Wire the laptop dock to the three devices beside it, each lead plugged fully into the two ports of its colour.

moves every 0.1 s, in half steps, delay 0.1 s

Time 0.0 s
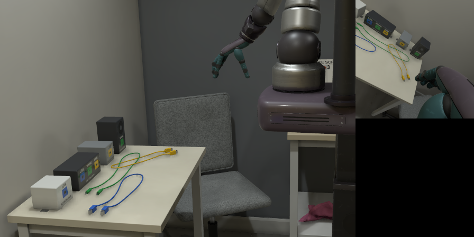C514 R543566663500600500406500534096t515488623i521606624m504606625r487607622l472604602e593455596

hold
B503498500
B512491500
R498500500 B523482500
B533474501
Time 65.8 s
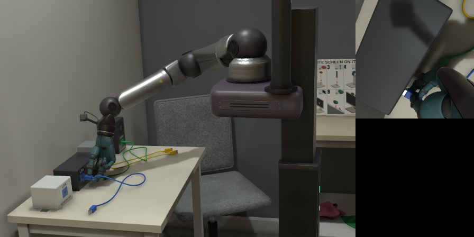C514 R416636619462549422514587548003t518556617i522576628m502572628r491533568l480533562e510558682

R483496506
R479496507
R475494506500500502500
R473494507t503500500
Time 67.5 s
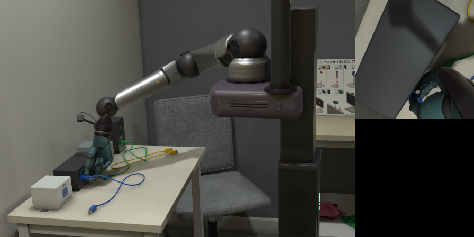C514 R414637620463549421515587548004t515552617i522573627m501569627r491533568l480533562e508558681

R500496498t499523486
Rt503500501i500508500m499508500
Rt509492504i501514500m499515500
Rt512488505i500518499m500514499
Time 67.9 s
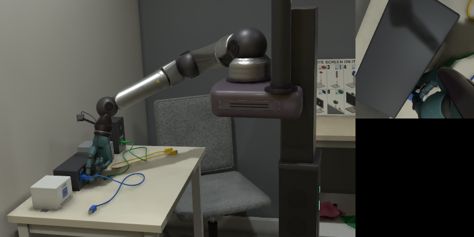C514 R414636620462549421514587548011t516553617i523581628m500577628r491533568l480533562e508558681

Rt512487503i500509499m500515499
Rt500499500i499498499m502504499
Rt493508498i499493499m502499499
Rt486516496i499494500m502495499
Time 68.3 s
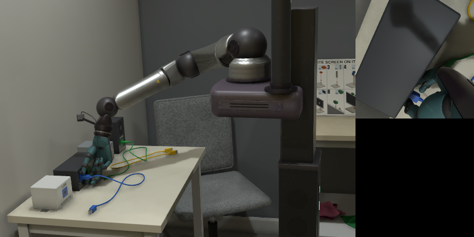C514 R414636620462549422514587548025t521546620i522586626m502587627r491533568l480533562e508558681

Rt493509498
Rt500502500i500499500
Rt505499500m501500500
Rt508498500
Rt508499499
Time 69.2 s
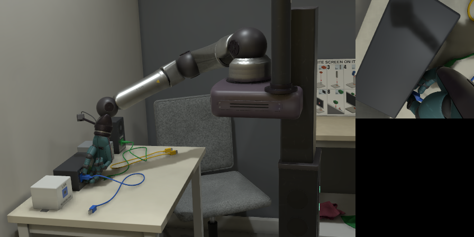C514 R414636620462549422514587548016t524552617i522583626m504584626r491533568l480533562e508558681

R502498501t487504499
Rt487504498
Rt492504498
R502500500t501502499
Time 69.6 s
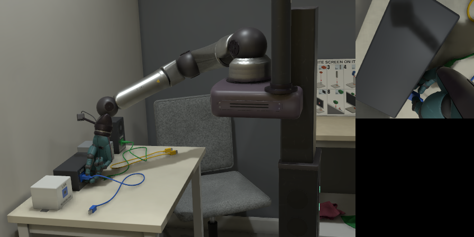C514 R414636620462549422514587548014t509555617i522583626m504584626r491533568l480533562e508557681

Rt511501500
Rt517501499
Rt518501498
R505496505t516501496e507506502
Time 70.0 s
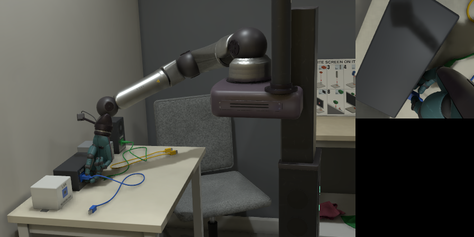C514 R414636620462549422514587548015t518554618i522583626m504584626r491533568l480533562e508557681

R512488514t507501497
R524478523t497501499
R538468529t486501500
R551468528t486498503
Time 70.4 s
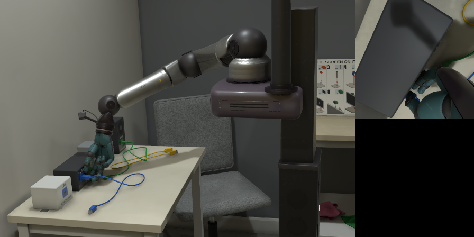C514 R416634622462549422514587548014t529555615i522583626m504584626r491533568l480533562e511557682

R553472522t495497503i499501499
R540480512t502497503m500500499
R522488505t504499502
R508496500t503500501
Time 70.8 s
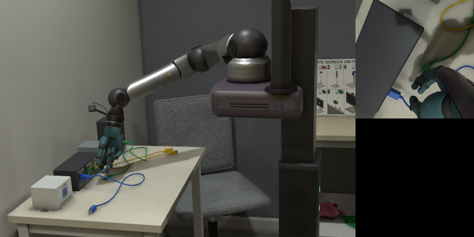C514 R424629627462549422514587548017t518552618i521584626m504584626r491533568l480533562e519553687

hold
hold
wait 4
R516484506
R530468511504498499500
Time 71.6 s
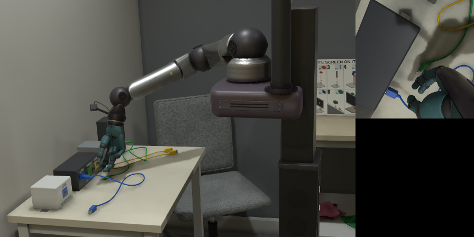C514 R425629627462549421514587548017t521552619i521584625m504584625r491533568l480533562e520553688

R536458503523490494500
R530460488545480489500e448408490
R521468470563474486500e407398468
R513476464571474486500
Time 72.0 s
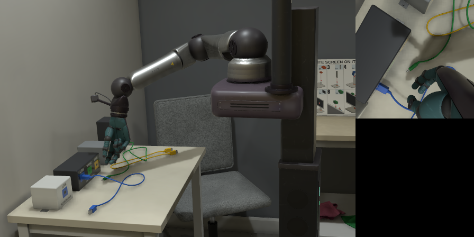C514 R431623627471564429513576563017t521552619i521584625m504584625r491533568l480533562e519543689

R510482458574474491500
R508486457573472496500
R507490453573470502500
R506492449571470505500e390464385
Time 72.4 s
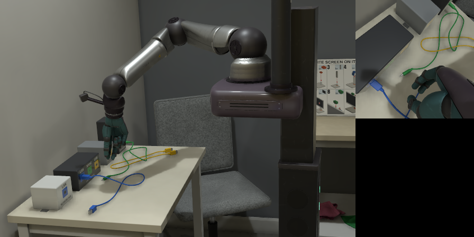C514 R433621620485593466500534594017t521552619i521584625m504584625r491533568l480533562e493524672

R505496447571468511500e399480379
R506500443567466514500e408494373
R508504440563462519500e419502368
R508506436557456523500e430514371
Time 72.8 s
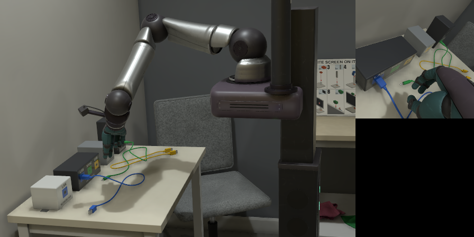C514 R434621611480598504478491597017t521552619i521584625m504584625r491533568l480533562e476521649

R508512434545448522500e450516391
R505514431529440517500e467510418
R503520429513432509500e483502449
R503520429505428503500
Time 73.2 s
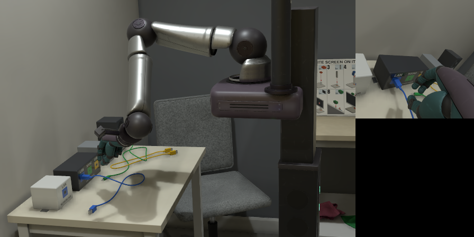C514 R433624599465593515448468579017t521552619i521584625m504584625r491533568l480533562e468523633

R501526430500426502500
R499530432500426500500
R497536439498430500500
R497538449500436500500
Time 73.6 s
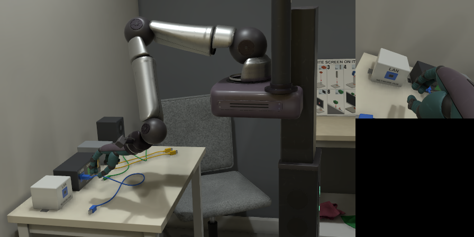C514 R433628587462592501421467551017t521552619i521584625m504584625r491533568l480533562e467522629

R499538465498452500500e499514502
R501530481500468500500e500518506
R502518493
R502508500500494500500
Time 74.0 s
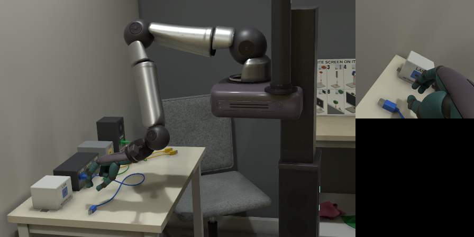C514 R432635580463592490410467527017t521552619i521584625m504584625r491533568l480533562e467524628

hold
R500498502
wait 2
R502498501
R503498503
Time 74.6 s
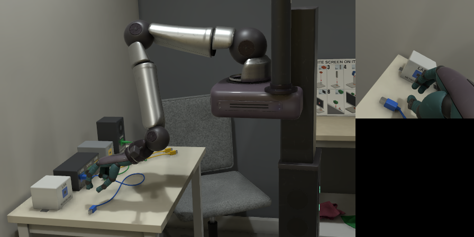C514 R432636580463592489409467526017t521552619i521584625m504584625r491533568l480533562e467524629

hold
hold
hold
R500506492
R499518480498498500500
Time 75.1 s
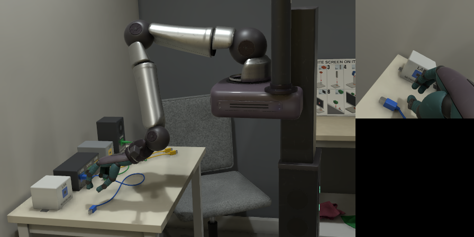C514 R432636581463592489409467526017t521552619i521584625m504584625r491533568l480533562e467524629

R496532470498496500500
R496542470
R498546478500498500500
R500546485
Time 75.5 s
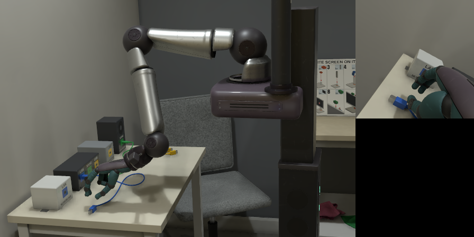C514 R431642575463592488409467525017t521552619i521584625m504584625r491533568l480533562e465532625

R502534493
R501522498
R502510501
hold
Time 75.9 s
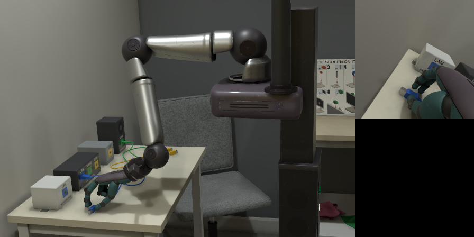C514 R431648574464592488409467524017t521552619i521584625m504584625r491533568l480533562e465536623

R502500501
hold
hold
Rt501504498i500485500m500486500
Ri501486501m500486501
